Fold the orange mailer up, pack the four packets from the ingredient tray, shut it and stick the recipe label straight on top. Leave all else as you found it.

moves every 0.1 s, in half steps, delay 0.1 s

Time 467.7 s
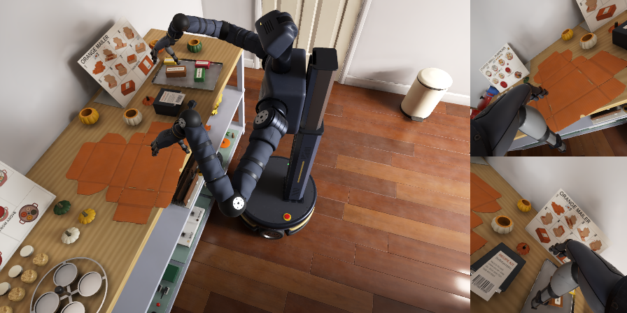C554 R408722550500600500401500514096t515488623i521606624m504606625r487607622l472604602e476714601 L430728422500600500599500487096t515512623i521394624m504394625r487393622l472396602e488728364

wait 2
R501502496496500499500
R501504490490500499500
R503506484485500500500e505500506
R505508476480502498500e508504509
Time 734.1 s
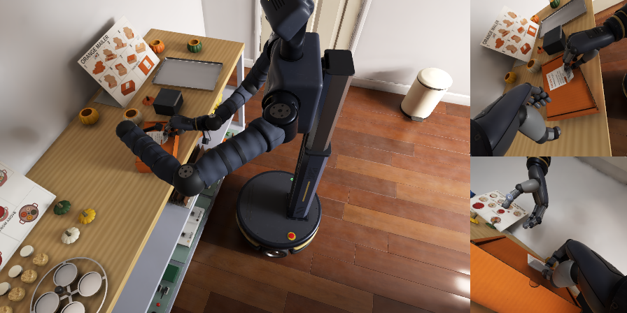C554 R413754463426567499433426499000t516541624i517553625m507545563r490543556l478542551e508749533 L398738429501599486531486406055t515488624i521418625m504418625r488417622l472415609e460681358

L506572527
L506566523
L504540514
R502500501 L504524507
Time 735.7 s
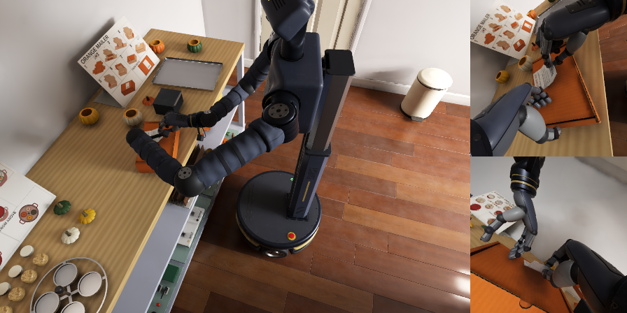C554 R408748463426567499433426499000t516541624i517553625m507545563r490543556l478542551e504748532 L400754435501599487532487406054t515488624i521420625m504419625r488417622l472415609e459689362

R489486501
R489488501
R490486499 Lm500500501
R490486499e485492502 Li500494500m500501500
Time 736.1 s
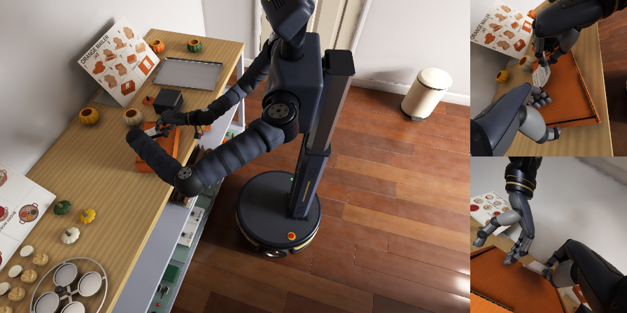C554 R406745463426567499433426499000t516541624i517553625m507545563r490543556l478542551e502747531 L400754435501599487532487406055t515488624i521420625m504417625r488417622l472415609e459689362

R489486501
hold
hold
R498500499 Li500493500
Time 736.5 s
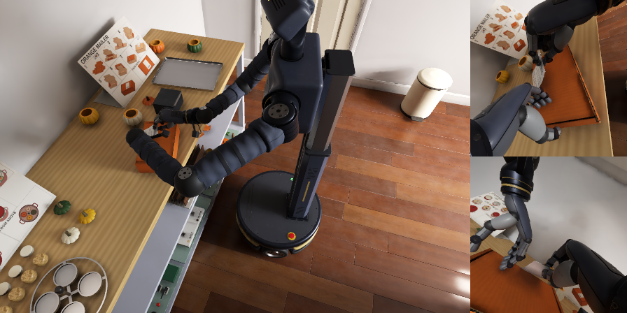C554 R405743463426567499433426499000t516541624i517553625m507545563r490543556l478542551e500745531 L400754435501599487532487406054t515488624i521420625m504418625r488417622l472415609e459689362

hold
Li500493501
hold
R498502501
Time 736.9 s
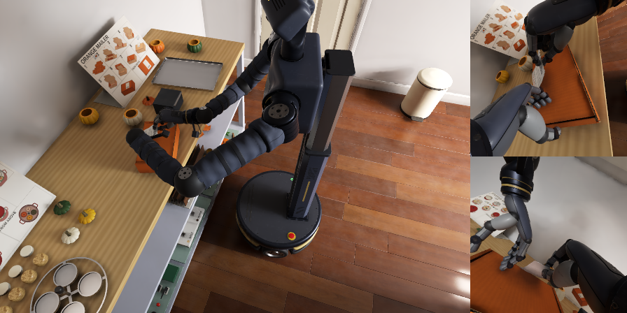C554 R405743463426567499433426499000t516541624i517553625m507545563r490543556l478542551e499745531 L400754434501599487532487406054t515488624i521419626m504418625r488417622l472415609e459689362

Li500492500
L500510500
R498502501
hold
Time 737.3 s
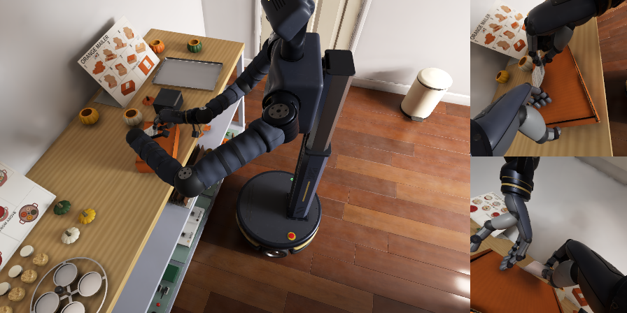C554 R405743463426567499433426499000t516541624i517553625m507545563r490543556l478542551e499745531 L400754434501599487532487406054t515488624i521419626m504418625r488417622l472415609e459689362

hold
R495494503 Li500491499
R491486502
R492482500
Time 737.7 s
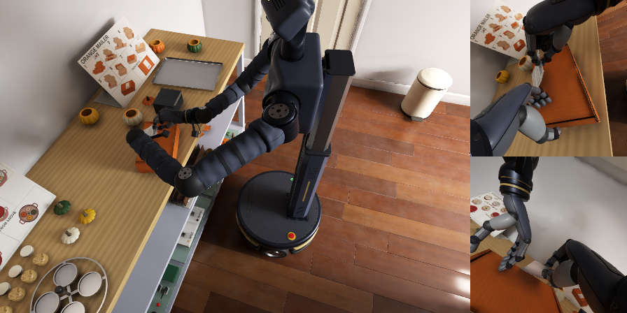C554 R404742463426567499433426499000t516541624i517553625m507545563r490543556l478542551e499745531 L400754434501599487532487406055t515488624i521419625m504418625r488417622l472415609e459689362

R494482500
R496482501
R496482501
R498482501
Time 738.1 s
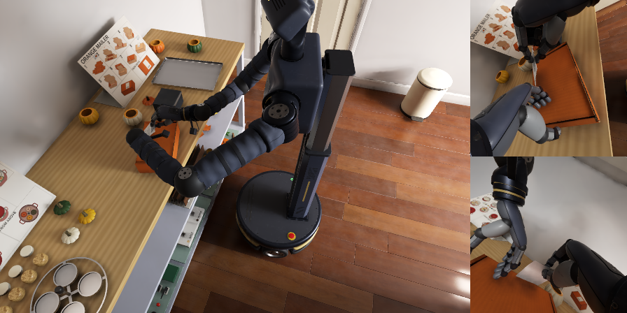C554 R403738463426567499433426499000t516541624i517553625m507545563r490543556l478542551e497744531 L400754434501599487532487406055t515488624i521418625m504418625r488417622l472415609e459689362

R498482501498502501500 Li501493501
R500482500487512500500
R502484501479520500500
R502492501485514500500
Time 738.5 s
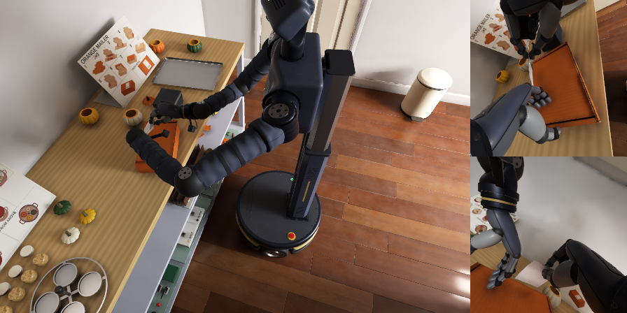C554 R403733463426567499433426508000t516541624i517553625m507545563r490543556l478542551e497744528 L400754434501599487532487406055t515488624i521418626m504418625r488417622l472415609e459689362

hold
hold
Li500493500
R498504501
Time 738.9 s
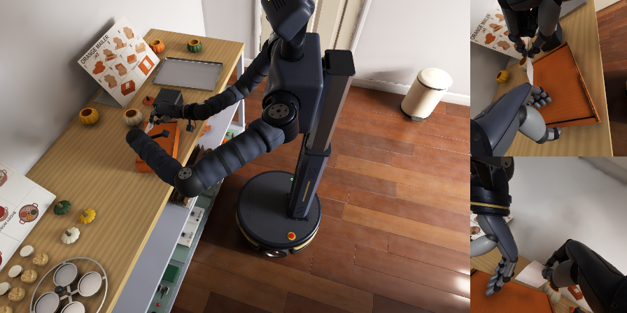C554 R404733463426567500434426513000t516541624i517553625m507545563r490543556l478542551e498745525 L400754434501599487532487406055t515488624i521418626m504418625r488417622l472415609e459689362

R493514502
R491526503e500500508
R493528504e502500507
R495524503
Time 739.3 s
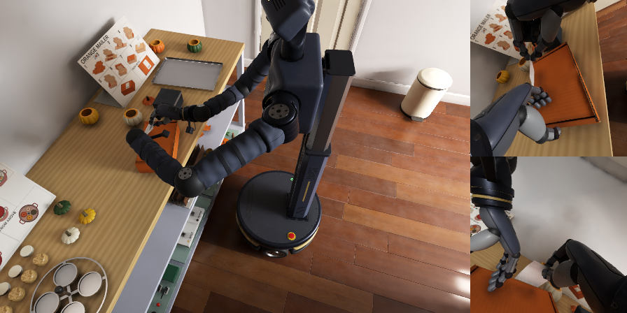C554 R402736463426567500434426513000t516541624i517553625m507545563r490543556l478542551e498745525 L400754434501599487532487406055t515488624i521418626m504418625r488417622l472415609e459689362

R500522500498500499500
R504522499
R515522500 Li500493499
R522522503
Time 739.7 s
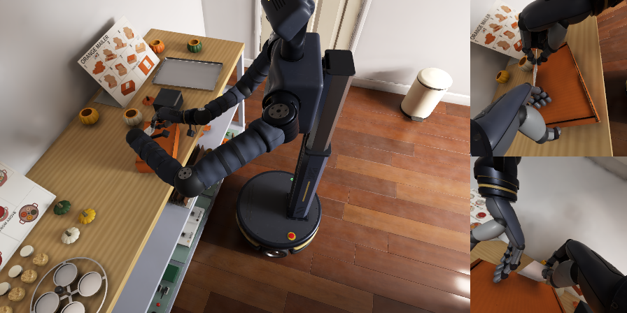C554 R403741463426567499434426514000t516541624i517553625m507545563r490543556l478542551e500746526 L400754434501599487532487406055t515488624i521418626m504418625r488417622l472415609e459689362

R524524503 L500500500
R525526501 L498492499
R521526500 L498484499i500498500
R519526499 L498480499i500505501e498484499
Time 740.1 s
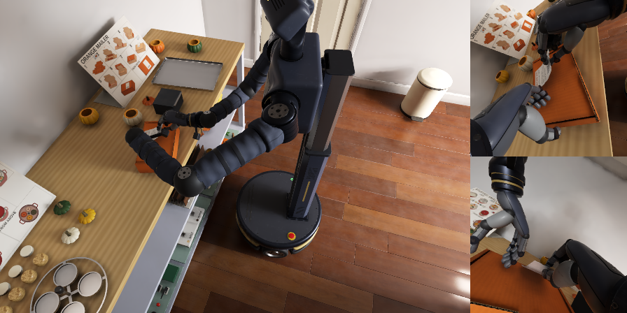C554 R409746464426567499434426514000t516541624i517553625m507545563r490543556l478542551e505749527 L400753434501599486532486406058t515488624i521412625m504418625r488417622l472415609e459688362

R516524501 L498480501i500506501
R515524500e508504509 L497480503i500505500
R510524501e506502508 L496482507
R504522501 L495484509i500501500
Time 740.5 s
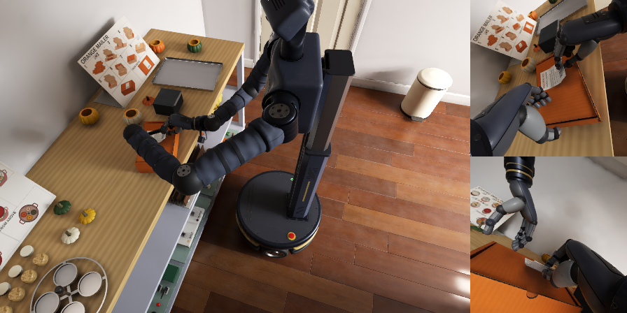C554 R412752464426567499434426514000t516541624i517553625m507545563r490543556l478542551e508750528 L399748435501599486532486406055t515488624i521418625m504418625r488417622l472415609e458686362

R502514501 L496490505
L499496502
hold
hold
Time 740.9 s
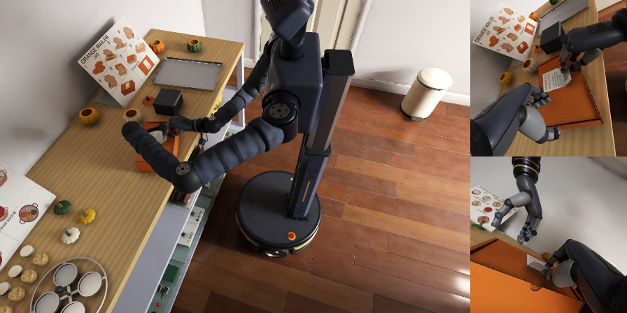C554 R413754464426567499434426514000t516541624i517553625m507545563r490543556l478542551e509750529 L399747436501599486532486406055t515488624i521418625m504418625r488417622l472415609e457685363

hold
hold
R502498501
R504498501
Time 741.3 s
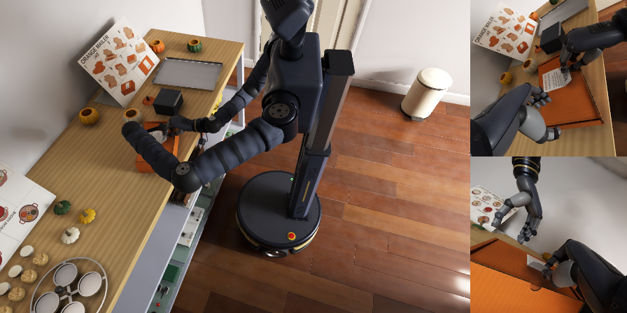C554 R413754464426567499434426514000t516541624i517553625m507545563r490543556l478542551e509750529 L399747436501599486532486406055t515488624i521418625m504418625r488417622l472415609e457685363

hold
hold
L498502549
L496506595500502500500
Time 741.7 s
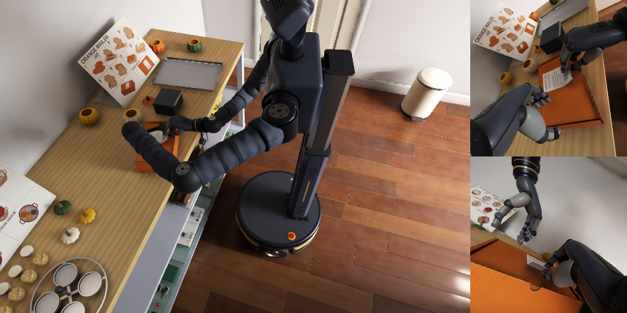C554 R413754464426567499434426514000t516541624i517553625m507545563r490543556l478542551e509751529 L398747436501599486532486406055t515488624i521418625m504418625r488417622l472415609e457685363

L499510587
L501514552e485500535
L505520526
L507526512
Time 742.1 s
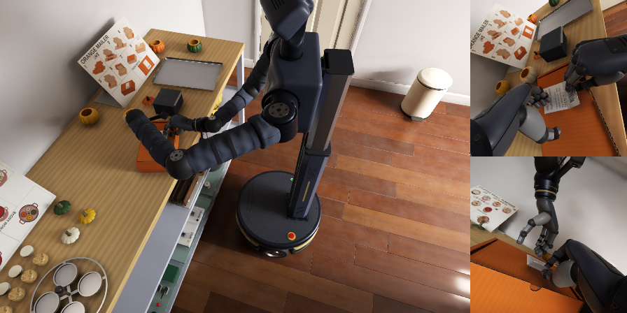C554 R413754464426567499434427514000t516541624i517553625m507545563r490543556l478542551e509751529 L398749453501599485531486406055t515488624i521418625m504418625r488417622l472415609e452686375

L505526506
L503520503500502500500
L504516501
L505520497i500498500
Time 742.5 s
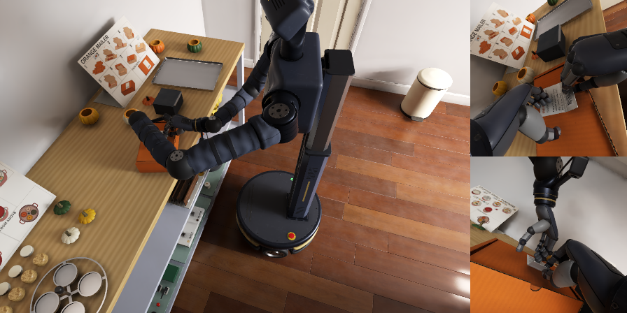C554 R413754464426567499434426514000t516541624i517553625m507545563r490543556l478542551e509751529 L399753454501599486530487406054t515488624i521420625m504418625r488417622l472415609e451688376

L504520495498500499500
L504520495i501496500
Li501495501
hold
Li501494501
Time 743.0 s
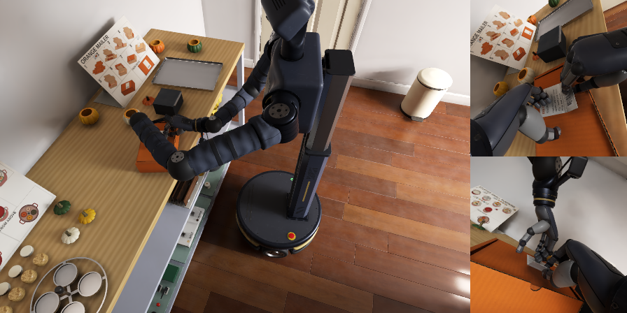C554 R413754464426567499434426514000t516541624i517553625m507545563r490543556l478542551e509751529 L399754455500599488531489406053t515488624i520421624m504419625r488417622l472415609e452689376

Lm500499501
Rt501505499i500496499 Li501493501
R504498499500502500500t500502500i500499500
R507498498t500499500i500501500 Li501492501
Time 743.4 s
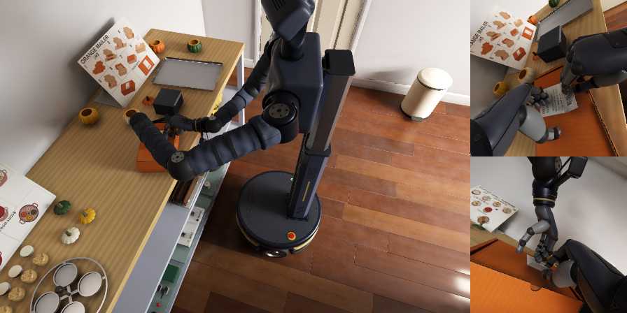C554 R413754464426567499434426514000t516541624i517553625m507545563r490543556l478542551e509751529 L399754455500599488531489406054t515488624i521421625m504418625r488417622l472415609e452689376

R507496498500502500500t500498500i500502500 Li502492501
R507494498t501497499i500504499 Li502491501
R507492498t501497499i500505500
R507492498t500494499i499506500m500499505r500498504l500499503 Li501492500
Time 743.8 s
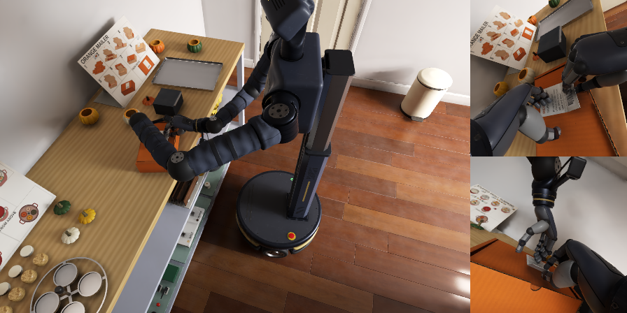C554 R414754464426567501434426515000t515538625i517554625m507545563r490543556l478542551e510751528 L399753454500599488531489406054t515488624i521420625m504418625r488417622l472415609e452689375

R509496498t500494500i499505501m500499504r500499503 Li500493500
R511496499m500499508r500498506l501498506 Li499493500
R513494500t500497500r500500504l501499503
R515494498m500501504r500500504 Li499494501
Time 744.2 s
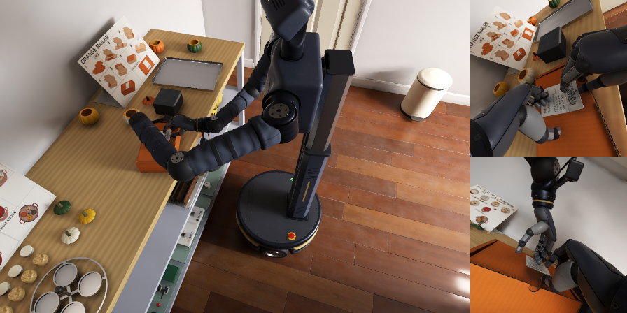C554 R415753464425567501434426515006t515531624i516561625m507543568r490541560l478540554e510751528 L399753455500599489531489405056t515488624i522417625m504418626r488417622l472415609e452689375

R517496499i499501500m500500502r500500502l500500502
R517496499t499500499m499500502r500500502l500500503 Li498497500m500500499
R518492501r500500502l500500502
R520490502m500500501l500500502 Li498499500
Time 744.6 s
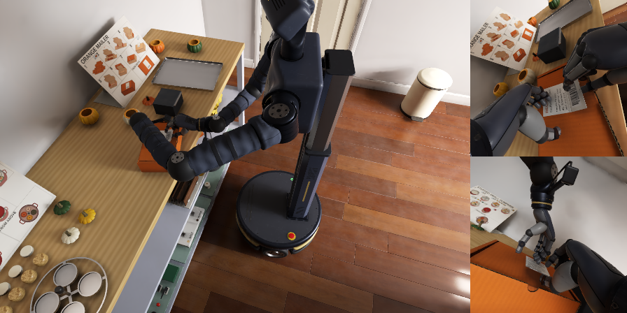C554 R418752464425567501434426515008t516529624i515562625m506543573r490541564l478539558e512752528 L399753455500599489530490405057t515488624i522415626m504418626r488417622l472415609e452689375

R522490504t499501500m500500501r500499501l501500501
R521490506r500499501 Li498499500
R515492505t498502499 Li498499500
Rt498503499 Li498500500
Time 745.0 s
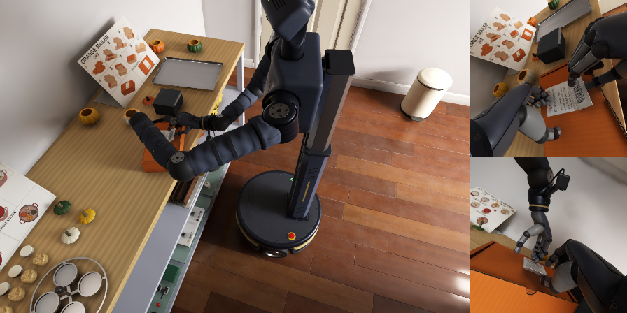C554 R421751465425567501434426515009t516529625i515563625m506543574r490540566l479539559e514752530 L399753455500599489530490405056t515488624i522416625m504418625r488417622l472415609e452689375

hold
hold
Rt500501500 Li498501501
R496504501
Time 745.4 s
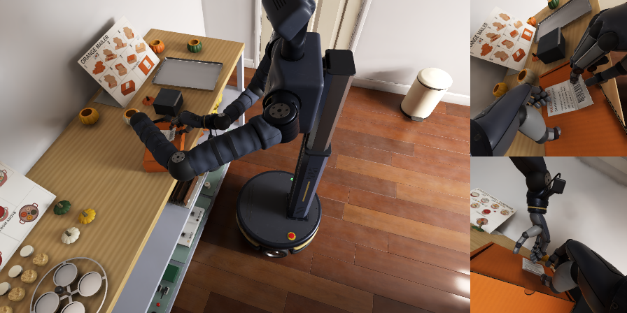C554 R423750465425566500434426515007t514531624i515563625m506543574r490540566l479539560e515752530 L400753455500599489530489405056t515488624i521416625m504418625r488417622l472415609e452689376

R494506500 Li498502501
R492506500 Li499502500
R492506500
hold
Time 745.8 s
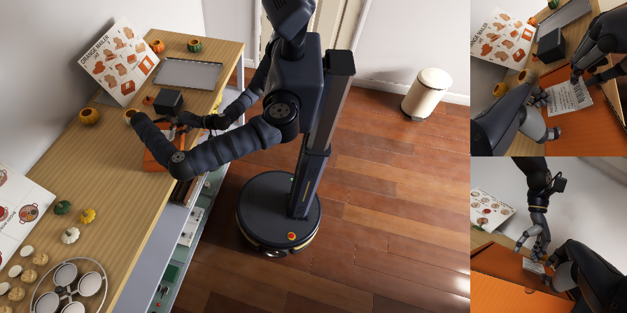C554 R423750465425567501434426515006t514532624i515563625m506543574r490540566l479539560e515752530 L400753455500599489530489405056t515488624i520416626m504418625r488417622l472415609e452689376

Li499503500
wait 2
R498500499 Li499504500
R502500499500498500500
R506500500 Li499504501
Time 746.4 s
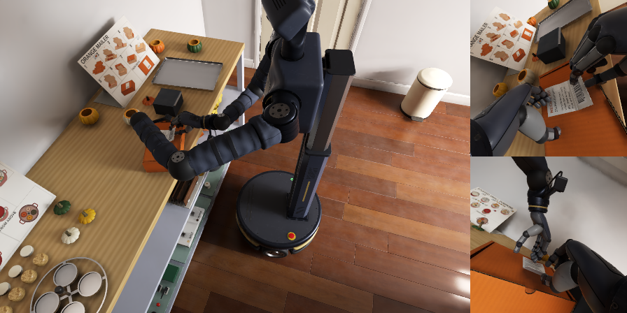C554 R422750465425567500434426515006t514532624i515563625m506543574r490540566l479539560e515752530 L399753455500599489530489405056t515488624i521417625m504418625r488417622l472415609e452689376

R506498500
R509498498 Li499504501
R509498498
R511498499e502500507 Li500504500
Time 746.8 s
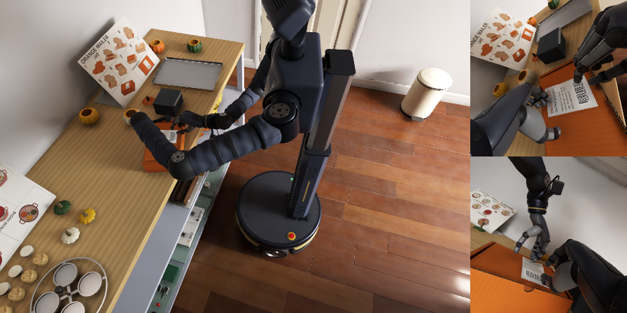C554 R424750465425566500434426514006t514532624i515563625m506543574r490540566l479539560e516753531 L399753455500599489530489405055t515488624i521417626m504418625r488417622l472415609e452689376

R513498500 Li500505500
R506500500
hold
Li499505500
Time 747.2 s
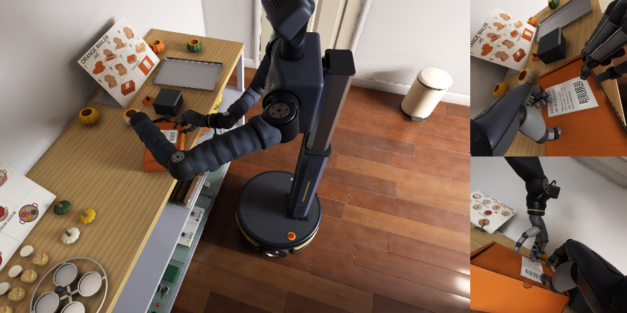C554 R428749465425566500434426514006t514532624i515563625m506543574r490540566l479539560e517753532 L399753456500599489530489405055t515488624i521418626m504418625r488417622l472415609e452689376

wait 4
R499500498 Li499506500
hold
hold
hold
R518504495509488492500 L500518492
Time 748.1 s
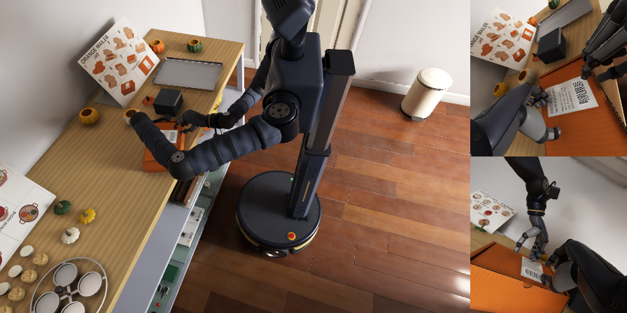C554 R428749465425567500434426514006t514532624i515563625m506543574r490540566l479539560e517753532 L399753456500599489530489405055t515488624i521418626m504418625r488417622l472415609e452689376

R536508492516480488500 L502516492492498498500
R538514493516484490500 L504514493i499506499
R532522491510490495500 L504512493494498498500
R527534487 L507512492
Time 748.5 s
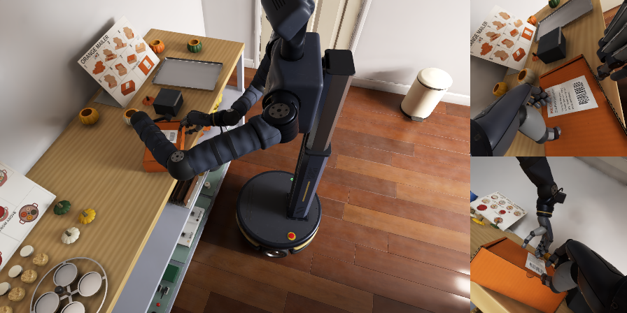C554 R434751464430571498429430501006t514532624i515563625m506543574r490540566l479539560e519753536 L400753456500599488531488406055t515488624i520418625m504418625r488417622l472415609e452689376

R521542487501498498500e516504501 L509510490i501504500
R510544488e509502498 L514508489i501503501m500500501
R500540492e504502495 L516508490i501502501
R494534492 L522510490i501500501
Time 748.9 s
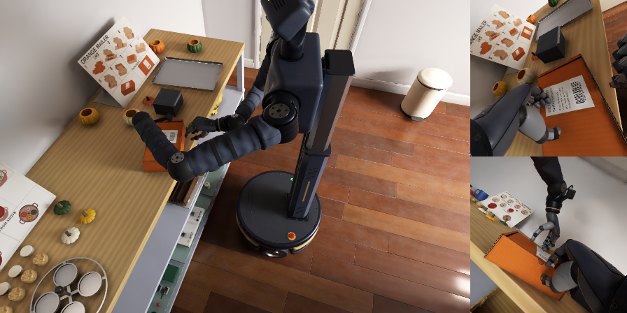C554 R439759461431572498428431498006t514532624i515563625m506543574r490540566l479539560e523753537 L401753455500599487532488406053t515488624i520422625m504418625r488417622l472415609e452688374

R492530493 L529510488i501498500
R491522495 L534510485i501497500
R492514498 L535510488
R490508499 L538508491i500498500
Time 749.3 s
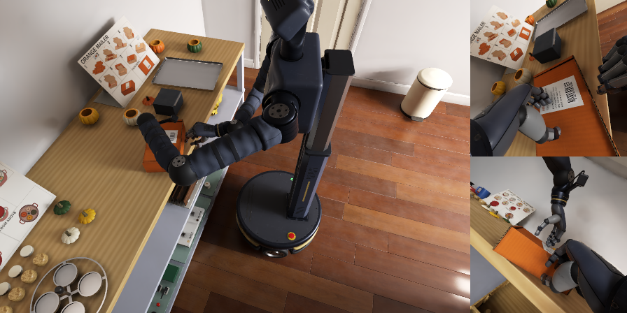C554 R438766460431572498428431498006t514532624i515563625m506543574r490540566l479539560e523754536 L407754453500599487532488406053t515488624i521421625m504418625r488417622l472415609e454688370

R490504499 L546510493i500498500e507492483
R494502500 L549510496
L551510497i501498500
L546508499
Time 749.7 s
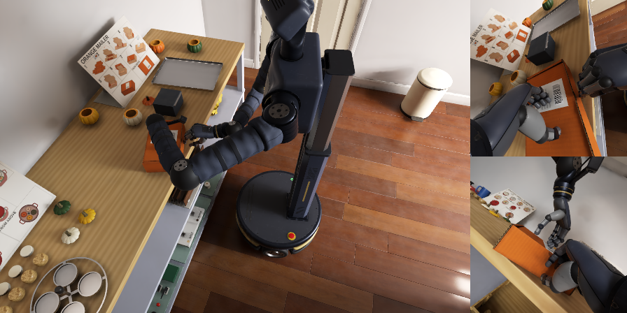C554 R436767460431572498428431498006t514532624i515563625m506543574r490540566l479539560e522754535 L415754452500599487532488406055t515488624i521419625m504418625r488417622l472415609e456687366

L541508504
L532508512
L524508518
L515508525
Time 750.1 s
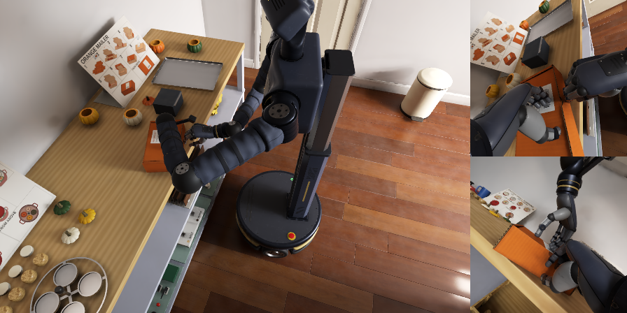C554 R436767460431572498428431498006t514532624i515563625m506543574r490540566l479539560e522754535 L423754453500599487532487406054t515488624i521419625m504419625r488417622l472415609e457687364

L508508530i500498501
L502506530
L496506526m501497501
L487506523i500495500
